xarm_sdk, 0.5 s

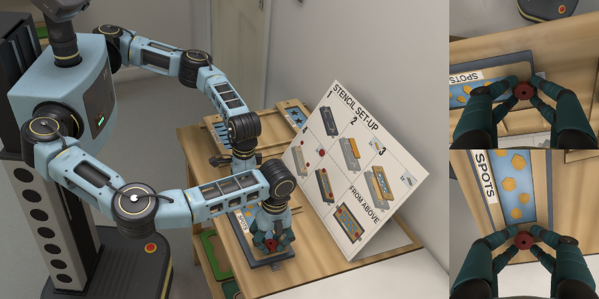R 591 -248 52, 1 0 -100, 96 28 1, 18, tips 19 -17 131, 19 17 131, -19 17 131, -19 -17 131. L 506 -68 52, 0 1 -100, -24 97 1, 18, tips 19 17 131, 19 -17 131, -19 -17 131, -19 17 131. Base. Camera 552 -961 952, -8 76 -65, 99 11 0
right.set_servo_cartesian([591.1, -248.0, 51.7, 179.7, 0.3, 106.0])
right.set_gripper_position(137)
right.move_thumb(18.6, -16.7, 131.0)
right.move_index(18.6, 17.5, 131.1)
right.move_middle(-18.6, 17.3, 131.0)
right.move_ring(-18.6, -17.0, 131.1)
left.set_servo_cartesian([505.9, -68.0, 51.8, 179.5, 0.0, -166.3])
left.set_gripper_position(139)
left.move_thumb(18.6, 17.1, 131.2)
left.move_index(18.6, -17.3, 131.1)
left.move_middle(-18.6, -17.1, 131.1)
left.move_ring(-18.6, 17.3, 130.9)
base.move(0.0, 0.0, 0.0)

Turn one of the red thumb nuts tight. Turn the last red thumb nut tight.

right.set_servo_cartesian([591.1, -247.8, 51.7, 179.8, 0.2, 98.8])
right.set_gripper_position(39)
right.move_thumb(18.6, -9.4, 131.1)
right.move_index(18.6, 10.5, 131.1)
right.move_middle(-18.6, 12.3, 131.0)
right.move_ring(-18.6, -12.1, 131.1)
left.set_servo_cartesian([506.1, -68.1, 52.2, 179.7, 0.0, -173.8])
left.set_gripper_position(41)
left.move_thumb(18.5, 9.8, 131.2)
left.move_index(18.6, -10.4, 131.2)
left.move_middle(-18.6, -12.1, 131.1)
left.move_ring(-18.6, 10.4, 131.0)
base.move(0.1, 0.0, 0.0)
